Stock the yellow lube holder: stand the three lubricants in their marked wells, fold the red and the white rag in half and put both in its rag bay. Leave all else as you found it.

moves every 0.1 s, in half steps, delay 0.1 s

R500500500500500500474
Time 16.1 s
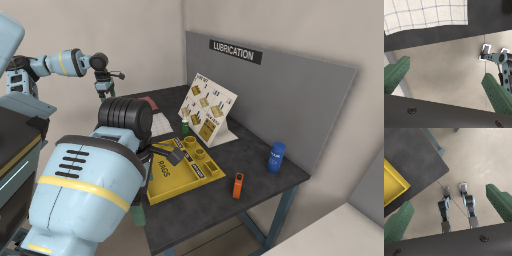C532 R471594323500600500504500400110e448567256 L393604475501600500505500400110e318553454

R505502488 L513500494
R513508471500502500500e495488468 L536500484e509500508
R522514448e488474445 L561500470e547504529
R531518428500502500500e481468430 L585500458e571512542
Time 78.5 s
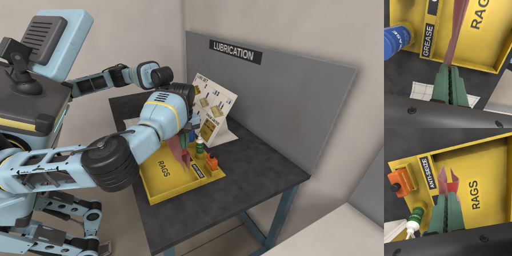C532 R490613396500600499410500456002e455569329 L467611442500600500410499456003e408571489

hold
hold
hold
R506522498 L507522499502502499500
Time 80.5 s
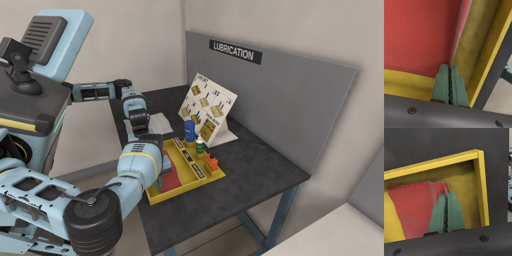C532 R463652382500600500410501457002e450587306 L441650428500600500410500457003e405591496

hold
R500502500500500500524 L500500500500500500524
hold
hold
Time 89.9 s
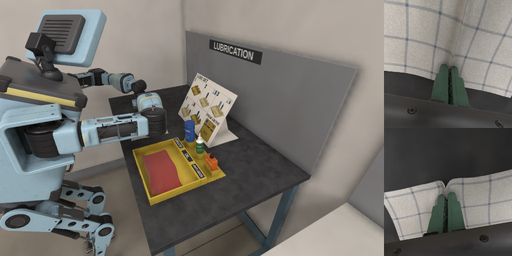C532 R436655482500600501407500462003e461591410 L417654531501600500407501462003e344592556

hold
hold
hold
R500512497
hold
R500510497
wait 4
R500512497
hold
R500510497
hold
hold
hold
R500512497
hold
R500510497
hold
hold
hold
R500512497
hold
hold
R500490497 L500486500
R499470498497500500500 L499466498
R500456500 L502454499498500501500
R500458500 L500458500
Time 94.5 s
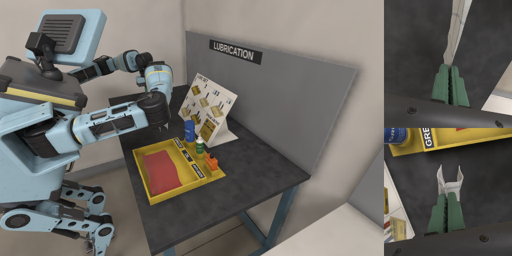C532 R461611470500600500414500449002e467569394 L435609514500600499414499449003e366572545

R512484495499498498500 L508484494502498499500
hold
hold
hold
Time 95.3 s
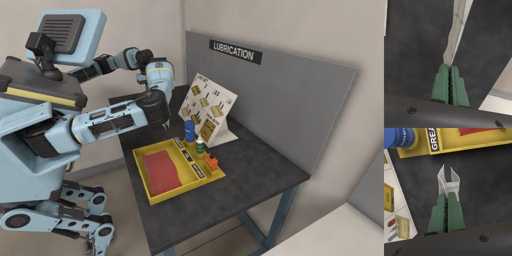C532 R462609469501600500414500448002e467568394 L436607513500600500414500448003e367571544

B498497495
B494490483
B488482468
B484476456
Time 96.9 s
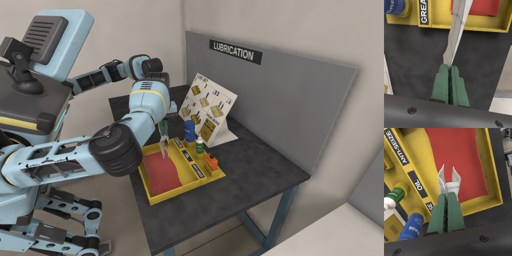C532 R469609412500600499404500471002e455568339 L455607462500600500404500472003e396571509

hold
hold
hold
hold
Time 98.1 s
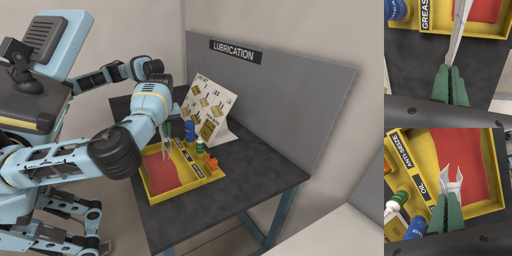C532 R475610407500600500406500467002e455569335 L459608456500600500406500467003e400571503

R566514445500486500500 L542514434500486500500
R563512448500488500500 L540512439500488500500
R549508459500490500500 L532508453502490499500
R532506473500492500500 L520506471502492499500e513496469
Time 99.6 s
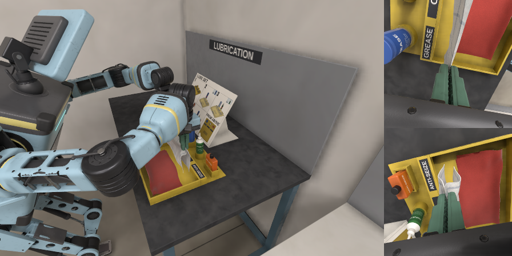C532 R490613395500600500410500457002e455572328 L468611441500600500410500457003e409570488

L500500500
hold
hold
hold
hold
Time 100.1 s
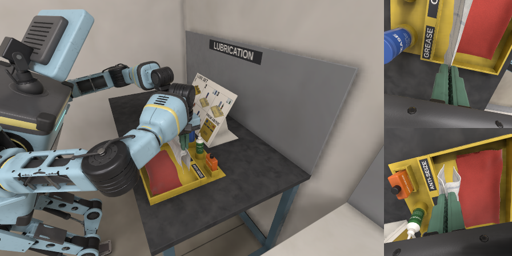C532 R490613395500600500410500457002e455572328 L468611441500600500410500457003e409570488

hold
hold
hold
hold
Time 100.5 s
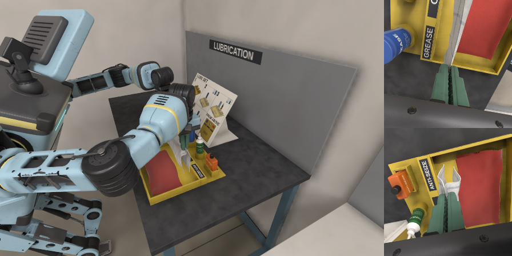C532 R490613395500600500410500457002e455572328 L468611441500600500410500457003e409570488

R507520502 L505520503
R510542502 L507542502
R495558497 L495558497
R477560488 L477560488
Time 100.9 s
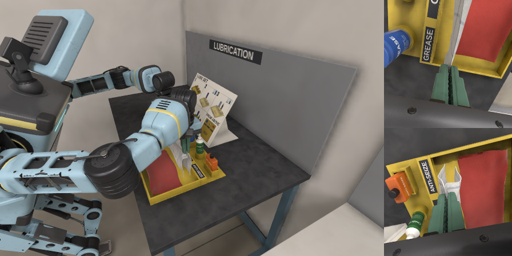C532 R491621395500600500410500457002e455576327 L468619441500600500410500457003e409575489

R465558482 L463558481
R459554479 L458554480
R458550477 L458550480
R459548479 L459548479498500501500
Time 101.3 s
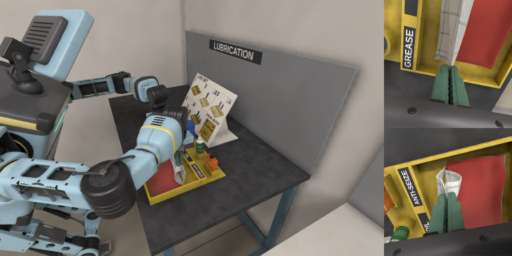C532 R482633390500600500410500457002e454582319 L460631437500600500410500457003e407582493

R458548477e492516465 L457548479e491522515
R458550477 L457548479e493522511
R459548479 L457548479e495524507
R459548479 L459548479
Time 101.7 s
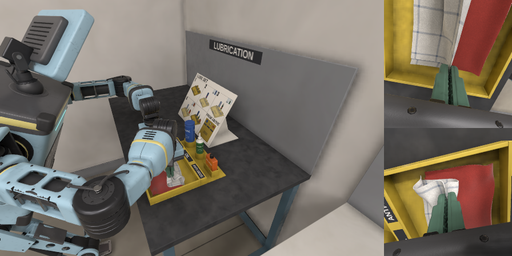C532 R473644386500600500410500457002e452586312 L450642432500600500410500457003e406587495

R466540484 L465540482
R473532486 L473530486
R484518493 L484516493
L496504498
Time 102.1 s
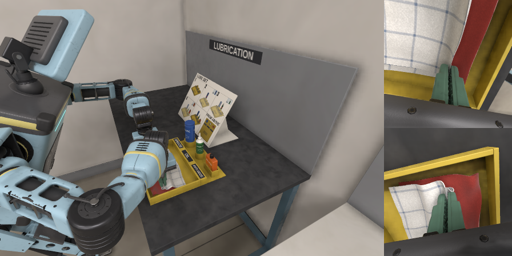C532 R467651383500600500410500457002e450590308 L444649429500600500410500457003e405591496

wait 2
L500500500
hold
R500500500500500500523 L500500500499500498523
hold
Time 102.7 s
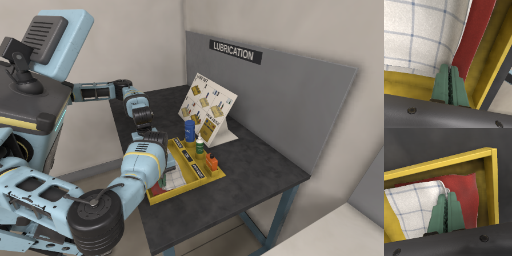C532 R467651383500600500410500457002e450590308 L444649429500600500410500457003e405591496

hold
hold
hold
hold
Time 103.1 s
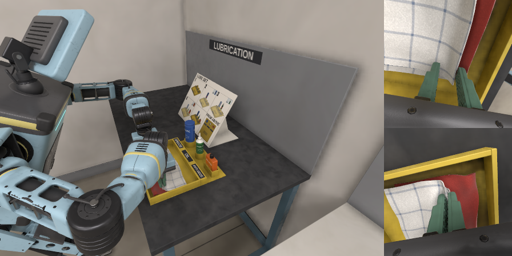C532 R467651383500600500410500457017e450590308 L444649429500600499410500457026e405591496

hold
hold
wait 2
R500478500500500500540 L500478500500500500540
R500452500500500500540 L500452500500500500540
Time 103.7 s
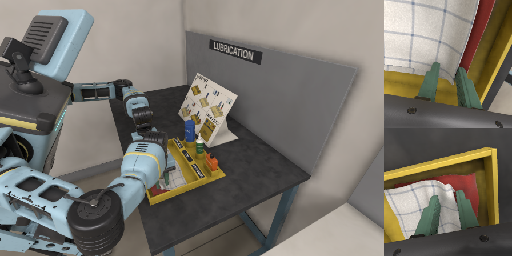C532 R467650383500600500410500457027e450589308 L444648429500600499410500457026e405591496

R499426498500500500536 L500426500501500502537
R496410498 L496410498501500502500e505448496
R491400495 L491400495e502442499
R482400491 L484400493e502446493
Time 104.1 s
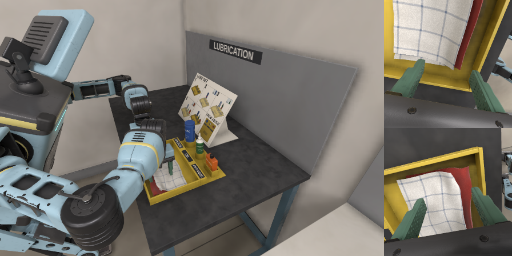C532 R466633383500600500410500457070e450581307 L444631429500600500410500457070e406580496

R475402489 L477402488e501448492
R474410488500500500500 L476410486e500448490
R478434489 L481432490e500458490
R486454493 L486454493e498462494
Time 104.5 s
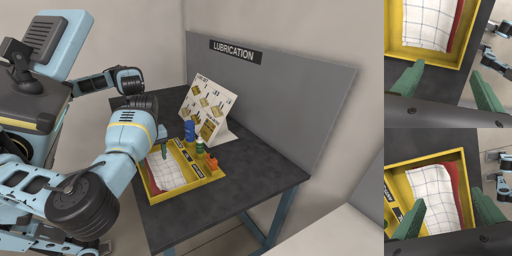C532 R461612380500600500410501457070e449572305 L439611427500600500410500457070e406569495

R495478497 L493478498e495474497
Le499490498
R500502500
hold
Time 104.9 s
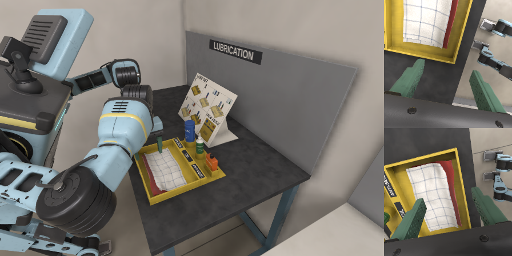C532 R460608380500600500410500457070e449571305 L438606426500600500410500457070e405567494

hold
hold
hold
hold
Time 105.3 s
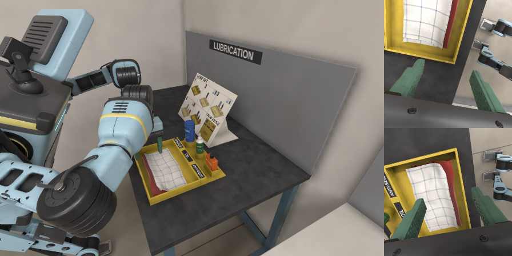C532 R460608380500600500410500457070e449571305 L438606426500600500410500457070e405567494

hold
hold
hold
hold
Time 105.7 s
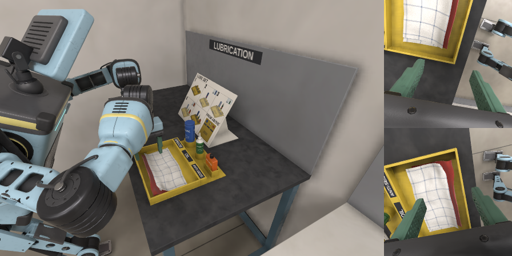C532 R460608380500600500410500457070e449571305 L438606426500600500410500457070e405567494

done
